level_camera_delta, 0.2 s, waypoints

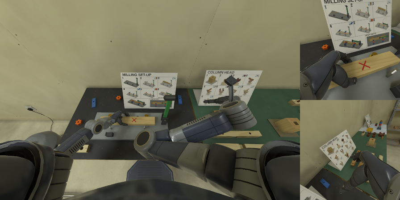R 340 414 295, -11 77 63, 98 0 17, 96, tips 15 -12 123, 21 106 124, 4 106 125, -13 107 122, -28 104 102. L -167 676 302, 54 84 -1, -1 0 -100, 50, tips 15 -15 124, 23 -79 126, 6 -79 125, -10 -43 56, -22 -42 51. Base. Head 0 54. Camera 716, 0 81 58, 100 0 0

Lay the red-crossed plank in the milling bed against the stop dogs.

R500500499 L496513504500500499485t503464490i499519497m500519495r500500500l500500500 B500500500
